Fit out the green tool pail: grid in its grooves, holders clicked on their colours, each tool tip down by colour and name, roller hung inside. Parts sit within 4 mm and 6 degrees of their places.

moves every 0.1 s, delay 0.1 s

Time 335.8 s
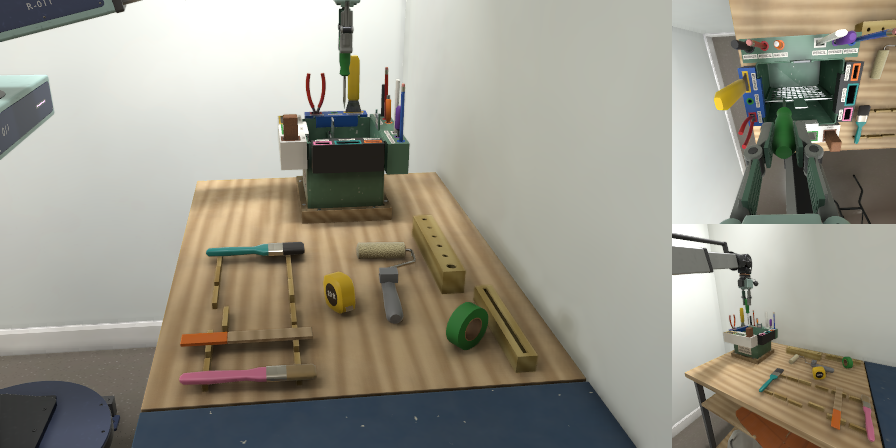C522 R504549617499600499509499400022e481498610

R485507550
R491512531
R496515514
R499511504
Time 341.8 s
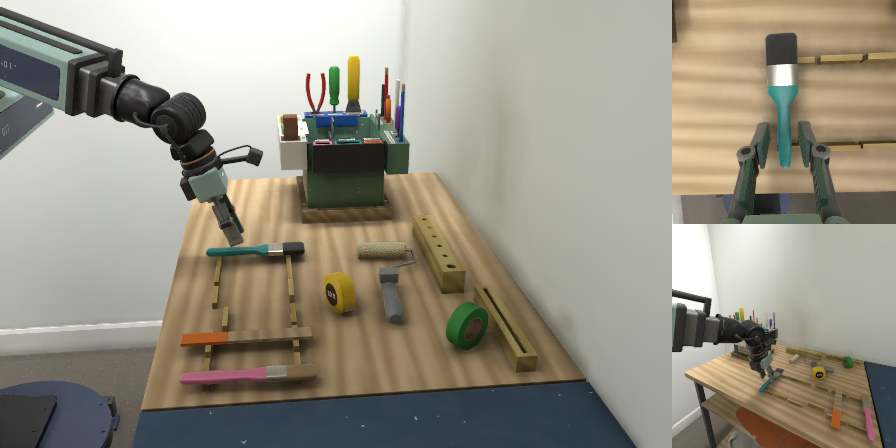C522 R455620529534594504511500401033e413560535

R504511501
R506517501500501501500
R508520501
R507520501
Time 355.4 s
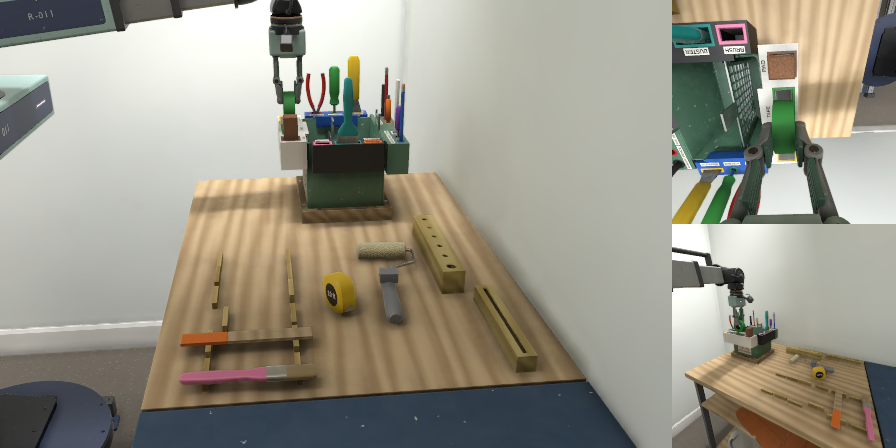C522 R476575595500600500401500490022e452521591

hold
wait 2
R501501500
R501503500500499499500
R501505500
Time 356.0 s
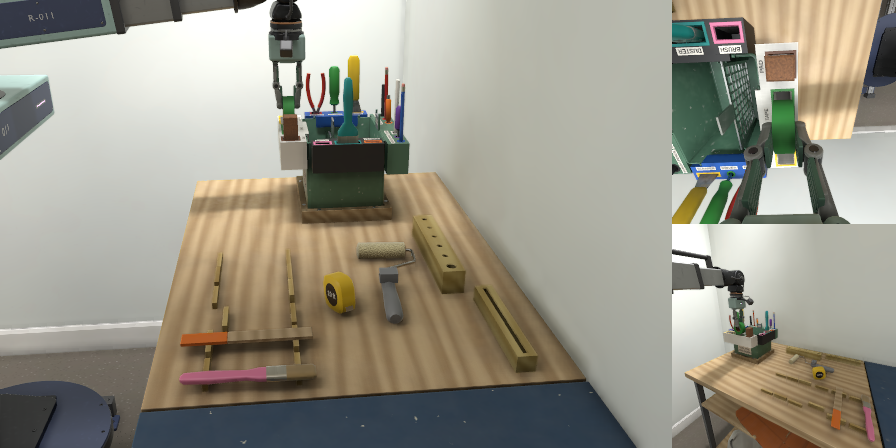C522 R477576595500600500401500490022e452521591

R500507500
R500507500
R500508500
R500507500
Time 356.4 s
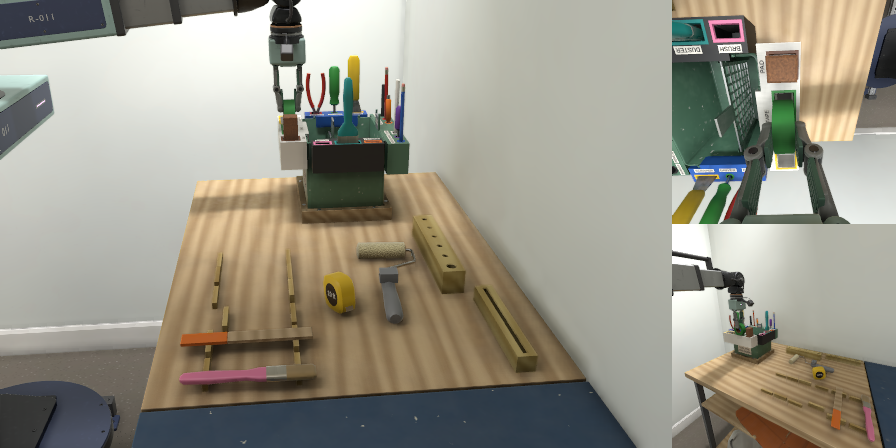C522 R477578595501600500401501489022e452523591

R500507500
R500506500
R500506500
R500506500
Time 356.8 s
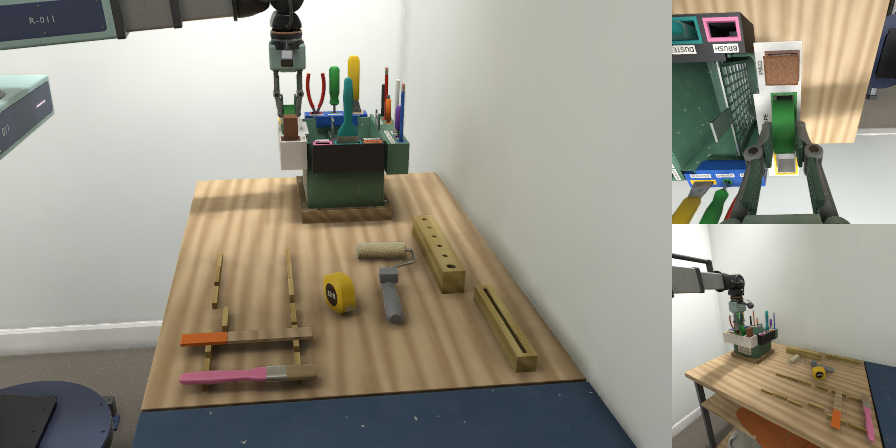C522 R477580595501600500401501489022e452525591

R500507500
R500507500
R500507500
R500507500
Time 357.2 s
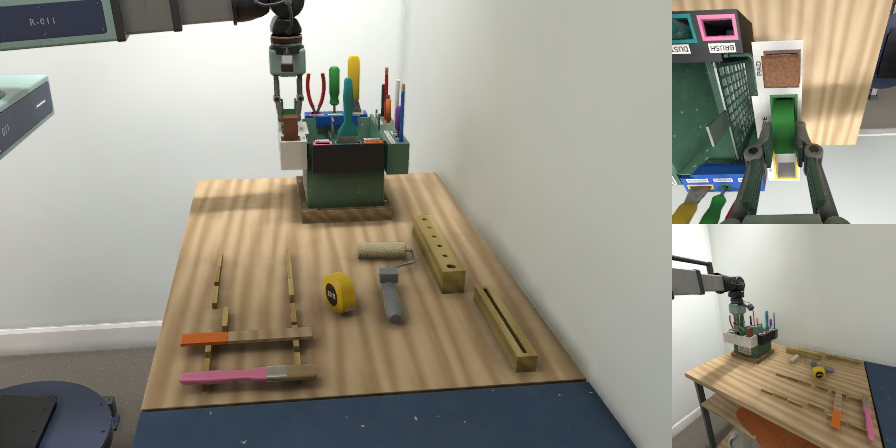C522 R477583595501600500401501489022e452528591

R500507500
R500507500
R500507500
hold
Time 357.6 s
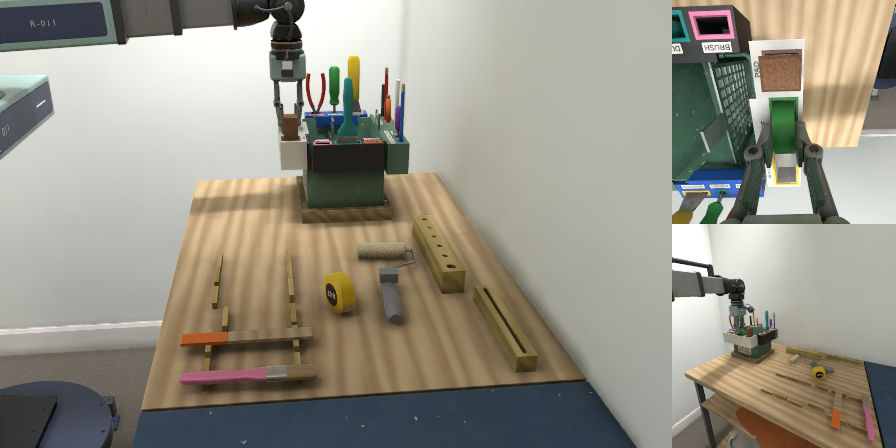C522 R477585595501600500401501489022e452530591

hold
R500500500
hold
hold
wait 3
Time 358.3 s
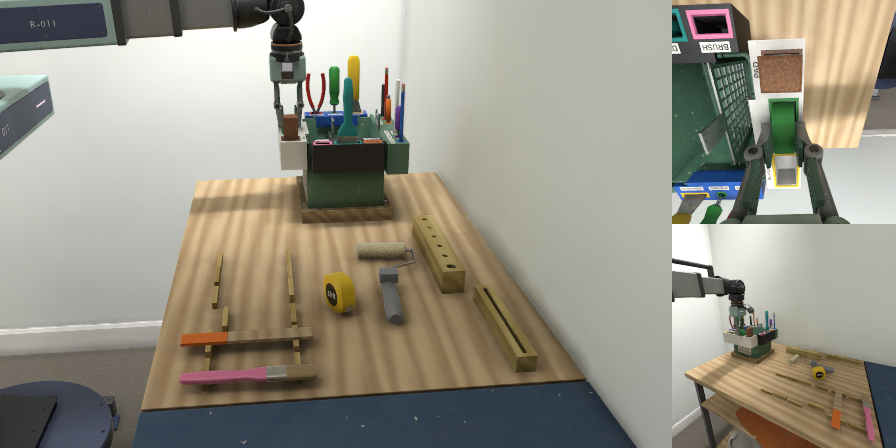C522 R477586595501600500401501489022e452530591

R500500500500500500511
hold
hold
hold
R500499499
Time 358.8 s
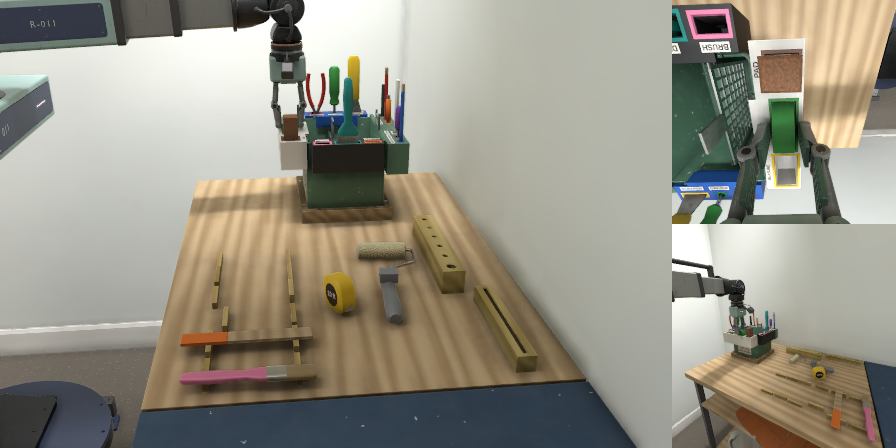C522 R477586595501600500401501489033e452530591

R500492499
R500484499
R499474495500498500500
R498468487499496499500
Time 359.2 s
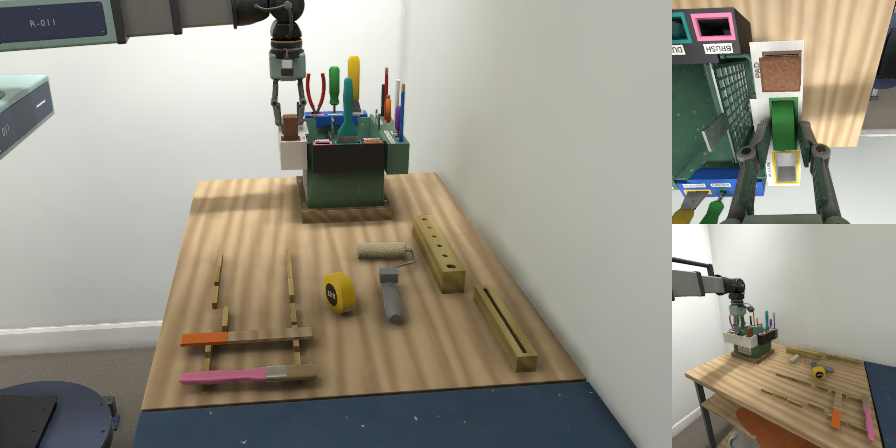C522 R477582595501600500401501489033e452526590

R497470469498490497500
R495474451496484495500
R494479436495480494500
R493481430494478494500
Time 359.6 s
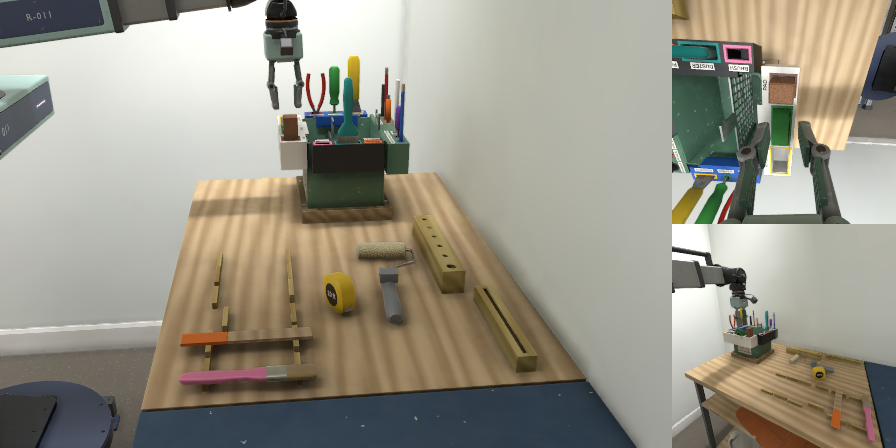C522 R476572583505600497403504475033e447517579

R493486427494477494500
R493493426494477493500
R492502426494478493500
R492510427494479494500
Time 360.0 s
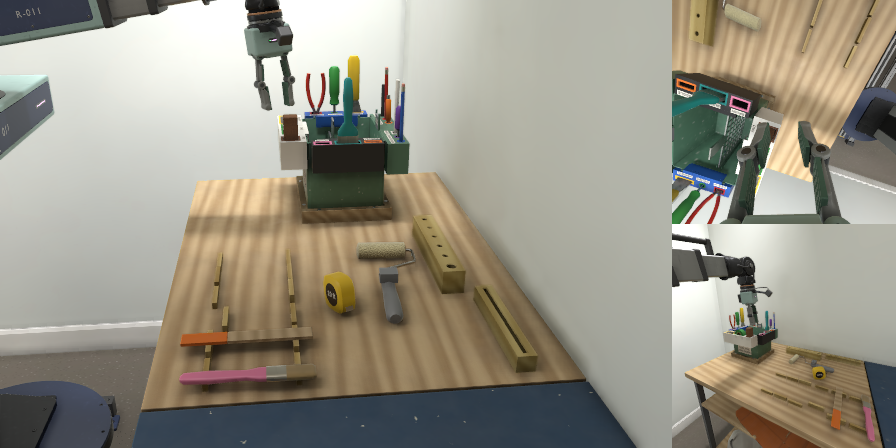C522 R473567560513599494413508452033e441515564

R493519428494481494500
R494526430495482494500
R494530431495482495500
R493531432495482495500
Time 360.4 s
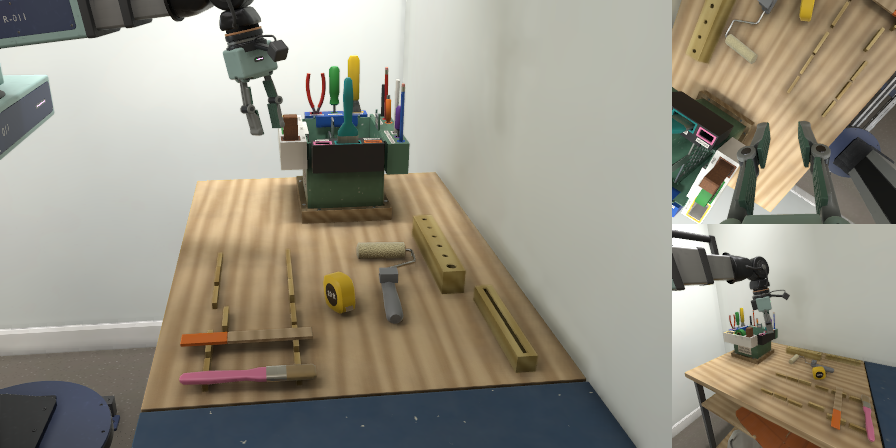C522 R470574531523597492430511430033e432523538

R493531432495483495500
R493531432495483495500
R493532432495483495500
R494532432495483495500
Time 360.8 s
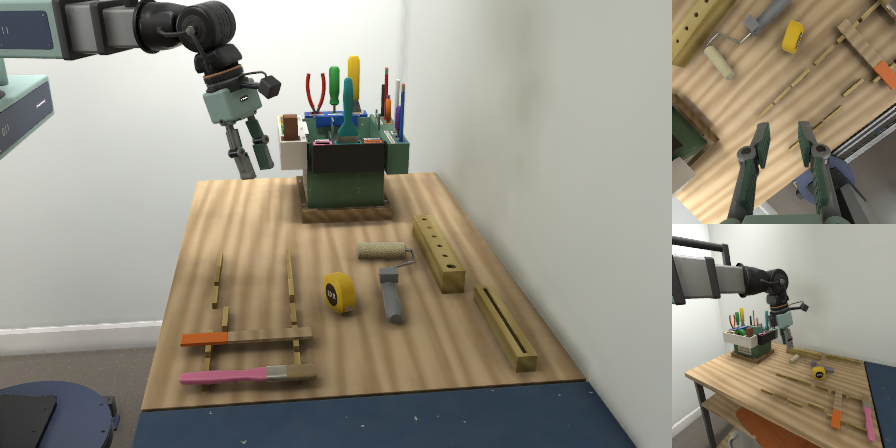C522 R468584510530595493445511417033e428531523

R493531432495483495500
R493531432495483495500
R493531432495482495500
R493531432495482495500
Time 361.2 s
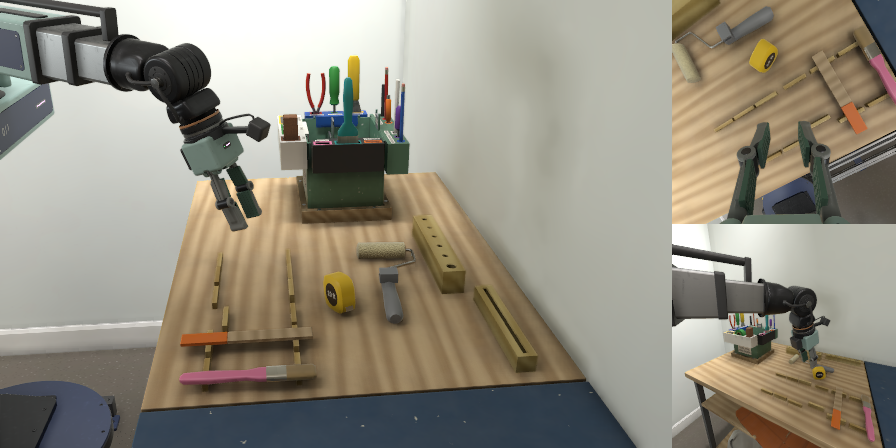C522 R466595485537593495465509407033e423541502

R493531432495483495500
R493531433495483495500
R493530433496483495500
R493530435496483495500
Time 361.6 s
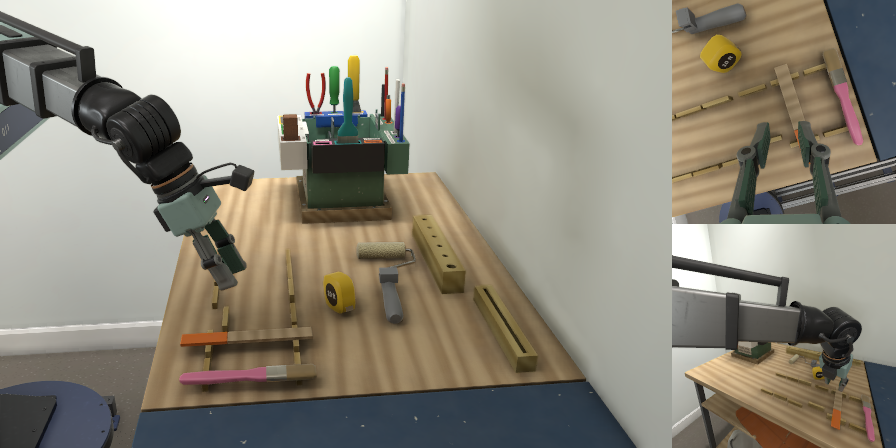C522 R463608458545589499489505401033e419555472

R494526442496485496500
R496523452496488496500
R500519469497492498500
R503517484
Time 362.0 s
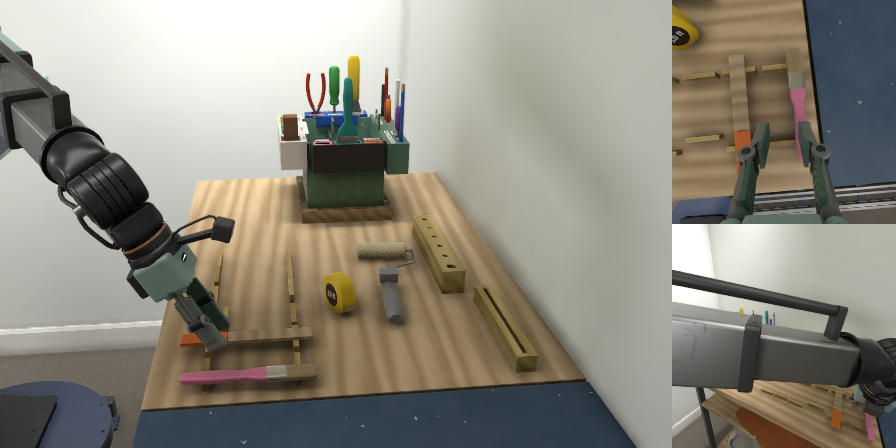C522 R461617438549587504507501400033e417564453

R504511494
hold
R500501500500500500500
hold
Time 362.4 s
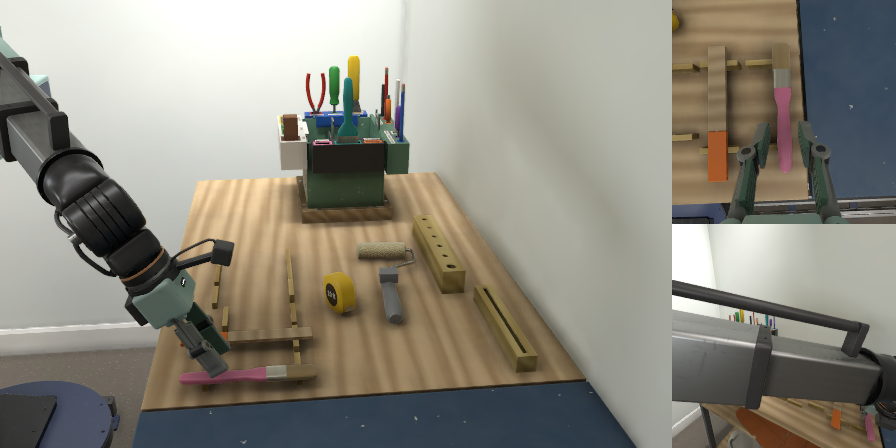C522 R462621435549587504509500400033e418566452

hold
R503504500
R506510501
R510516501500499499500
R511519501
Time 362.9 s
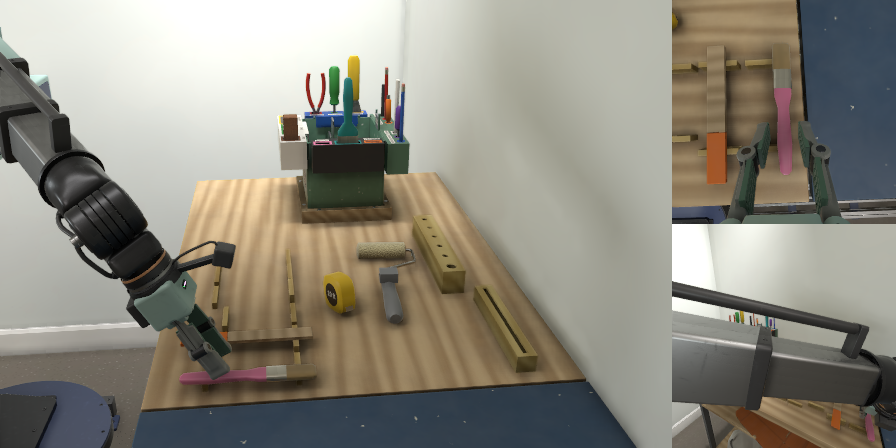C522 R463622436549587504509500400033e419567452

R510518501
R508514501
R505508501
R502503501500500500467
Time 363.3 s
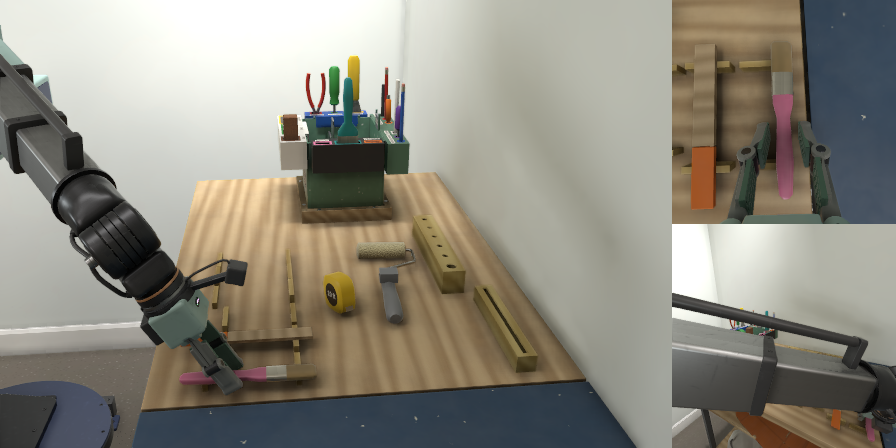C522 R467629436550586505510500400033e422574451

hold
R500500500
hold
R500499500
